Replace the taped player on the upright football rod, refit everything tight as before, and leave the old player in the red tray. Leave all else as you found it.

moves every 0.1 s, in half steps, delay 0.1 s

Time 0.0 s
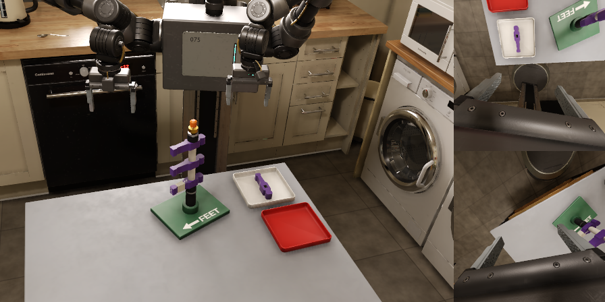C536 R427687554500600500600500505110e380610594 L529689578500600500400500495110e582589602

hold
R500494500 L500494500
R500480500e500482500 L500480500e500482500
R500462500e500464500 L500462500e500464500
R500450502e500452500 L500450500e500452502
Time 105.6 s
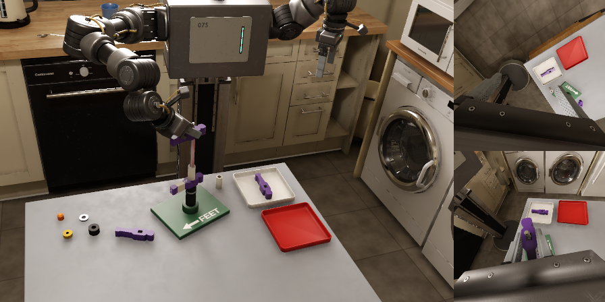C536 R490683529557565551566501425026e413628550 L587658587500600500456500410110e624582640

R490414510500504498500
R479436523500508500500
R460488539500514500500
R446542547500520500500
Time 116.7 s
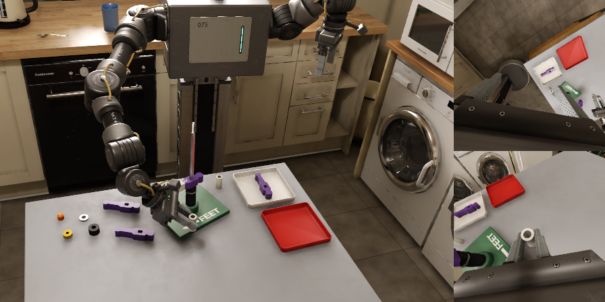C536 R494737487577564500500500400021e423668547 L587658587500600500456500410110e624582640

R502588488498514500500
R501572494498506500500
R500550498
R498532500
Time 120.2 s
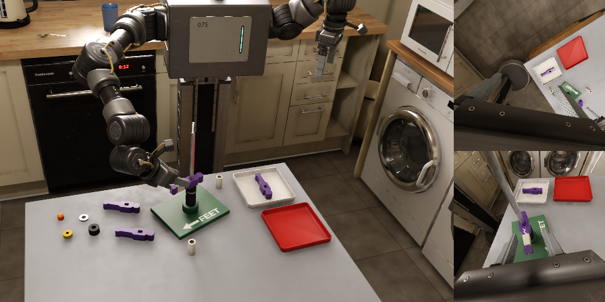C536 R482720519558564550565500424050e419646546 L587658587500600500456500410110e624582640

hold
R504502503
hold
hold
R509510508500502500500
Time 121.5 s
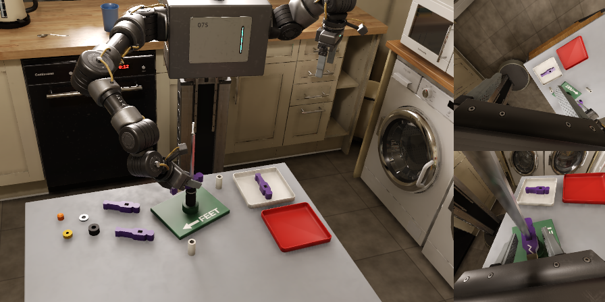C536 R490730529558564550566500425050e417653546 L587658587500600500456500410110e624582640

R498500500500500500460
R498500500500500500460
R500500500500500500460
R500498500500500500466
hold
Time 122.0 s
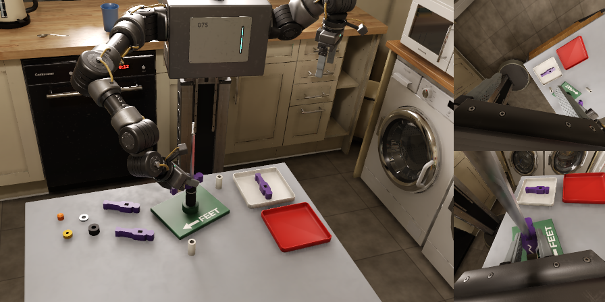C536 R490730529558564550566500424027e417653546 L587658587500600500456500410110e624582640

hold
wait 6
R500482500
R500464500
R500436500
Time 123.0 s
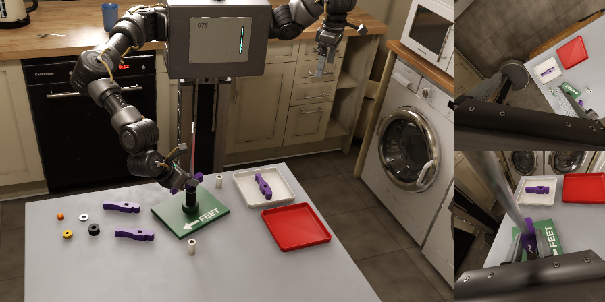C536 R490729529557565550565500424026e417653546 L587658587500600500456500410110e624582640

R500418500
R498400500
R498394500
R498394500
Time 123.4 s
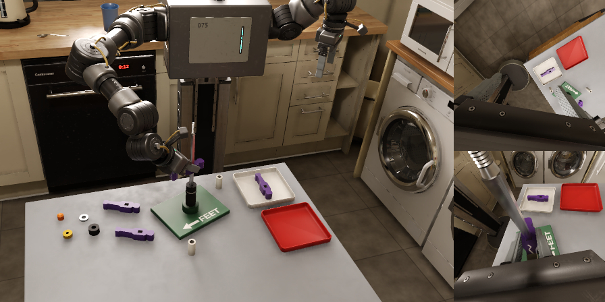C536 R490713529557565550565500424026e414645547 L587658587500600500456500410110e624582640

R498396498
R498396500
R498396500
R498396498
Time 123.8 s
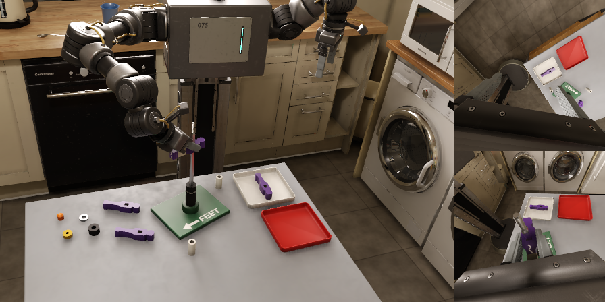C536 R490694529557565550565500424026e412633549 L587658587500600500456500410110e624582640

R498398498
R498396500
R502402498500502498500
R529418495500508498500
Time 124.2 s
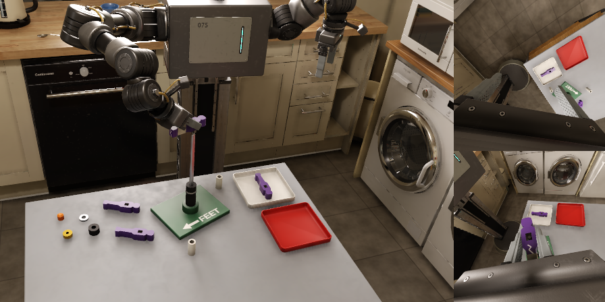C536 R490675528558565550565500424026e412622552 L587658587500600500456500410110e624582640

R558446493502518498500
R590494488502526500500
R607520483500534500500
R614532481500538500500e529566473
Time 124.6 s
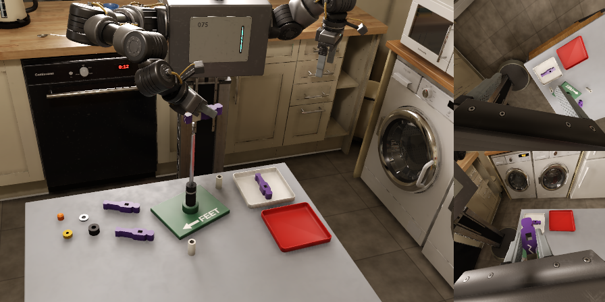C536 R503667527564564542555501416026e415620552 L587658588500600500456500410110e624582640

R614532479500538498500
R611542482500538498500
R607552483498540500500
R599566482498542500500
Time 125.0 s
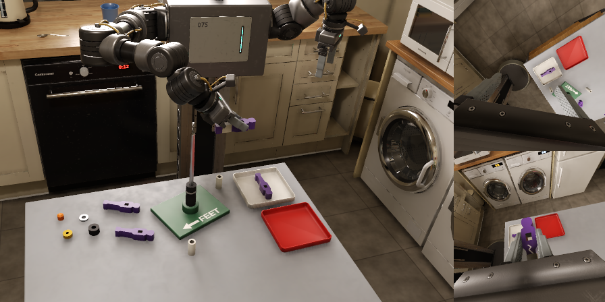C536 R526675523573564525531501405026e423632547 L587658587500600500456500410110e624582640

R591574482500542500500
R583584483500540500500
R576592484498540500500
R570598485498540500500
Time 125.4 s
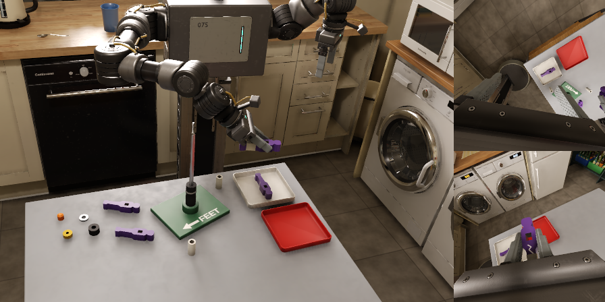C536 R544689519576564504504501400026e433643544 L587658587500600500456500410110e624582640

R564600486500538500500
R561602487500538500500
R559604487500538500500
R559602489498538500500
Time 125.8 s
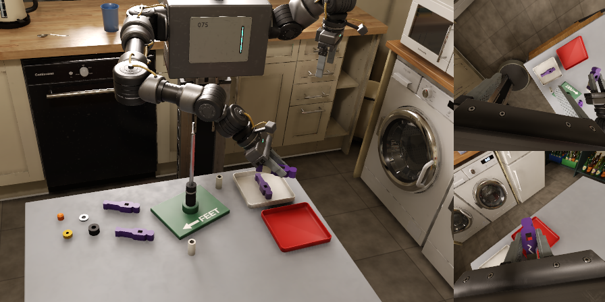C536 R558709516575564484478501403026e444657544 L587658587500600500456500410110e624582640

R557602488498538502500
R557602488498538502500
R499500496500500500500
hold
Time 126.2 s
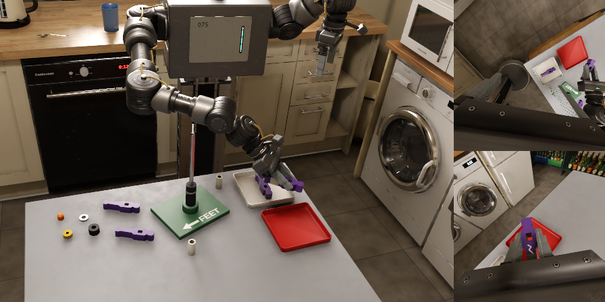C536 R563718515572564474466500406026e452665546 L587658588500600500456500410110e624582640

hold
hold
hold
R512498500500508500500
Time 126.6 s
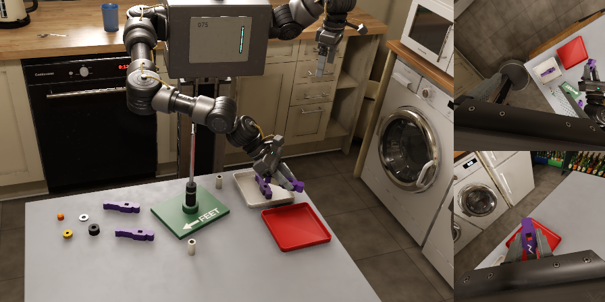C536 R563717515573564475466501406026e452665546 L587658587500600500456500410110e624582640

R526498501500516500500
R544500502500526500500
R553508500500534502500
R553526498500538502500
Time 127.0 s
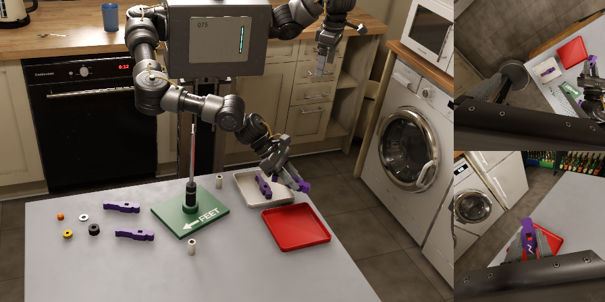C536 R569718515569564466455501411026e458666547 L587658587500600500456500410110e624582640

R545548496498536502500
R530574491498530500500
R514592488500524500500
R502594488500518500500
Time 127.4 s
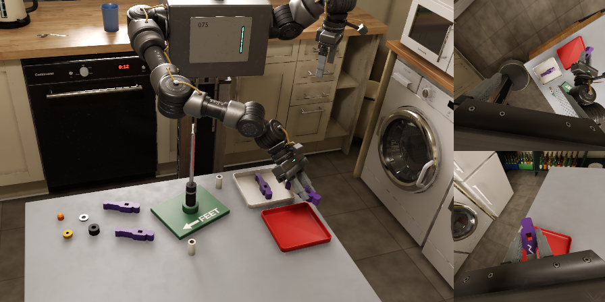C536 R578729513558565451435500424026e473671553 L588658587500600500456500410110e624582640

R500584492498514500500
R497558493498508500500
R499532496500504500500
R498514498500502500500
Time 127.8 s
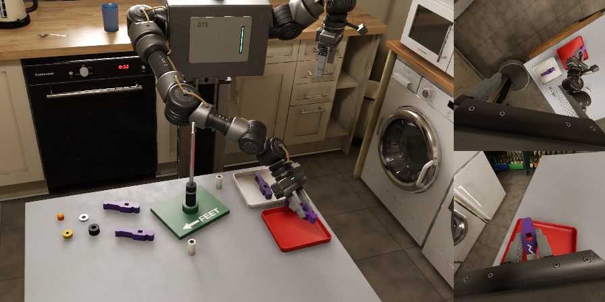C536 R578744512554564445429500430026e478681558 L587658587500600500456500410110e624582640

hold
hold
hold
R504520503
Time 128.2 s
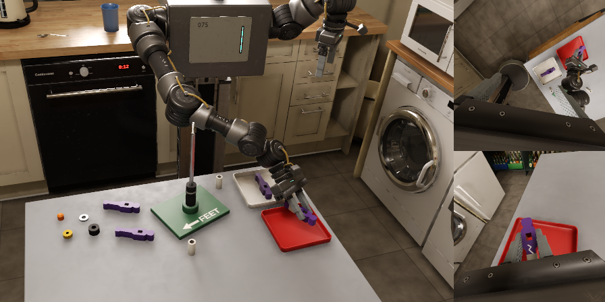C536 R578745511553564445428500430026e479682559 L587658587500600500456500410110e624582640

R507540503
R507556505
R504554503
R500544502
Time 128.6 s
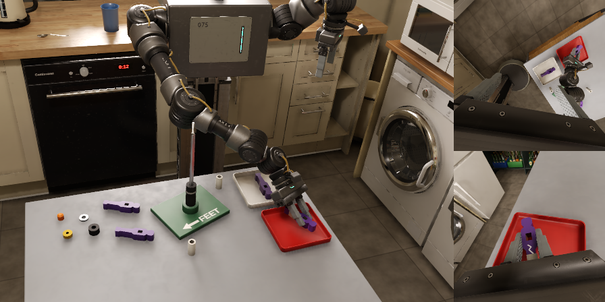C536 R579753512553564445429500430026e482686562 L587658587500600500456500410110e624582640

R498528500
R500514500
hold
R500500500
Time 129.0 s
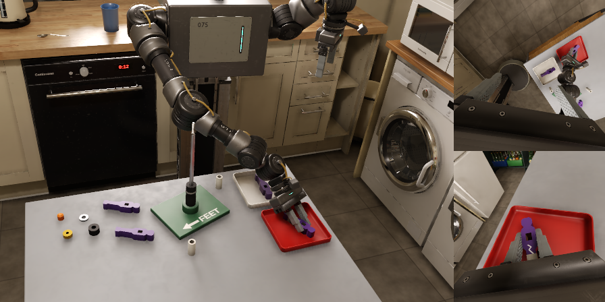C536 R579758512554564445429500430026e484689565 L587658587500600500456500410110e624582640

hold
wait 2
R500500500500500500524
hold
hold
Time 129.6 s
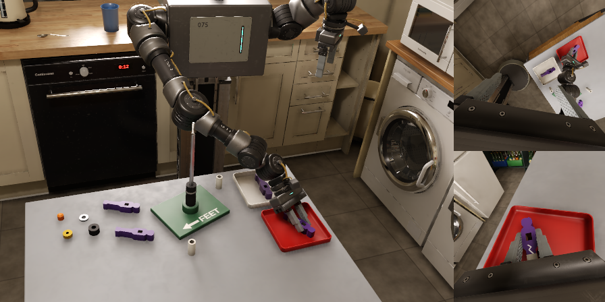C536 R579758512553564445429500430026e484689565 L587658587500600500456500410110e624582640

hold
hold
hold
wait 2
R490482508
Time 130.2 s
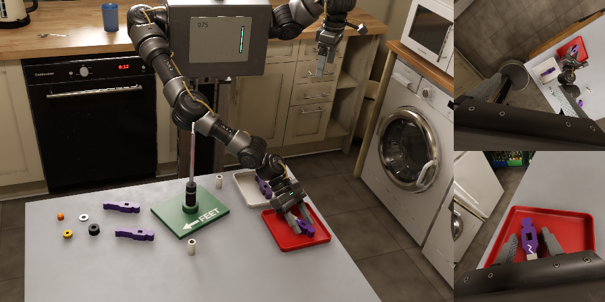C536 R579758512553564445429500430050e484689565 L587658587500600500456500410110e624582640

R480462521
R466450538500504500500
R459454557500508500500
R453468577500516500500
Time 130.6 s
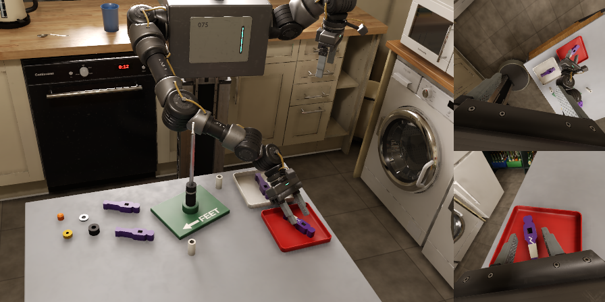C536 R574751518552564444427500431050e477687560 L587658587500600500456500410110e624582640

R449486590500522500500
R447496598502524500500
R447498598500524500500
R447498600500526500500
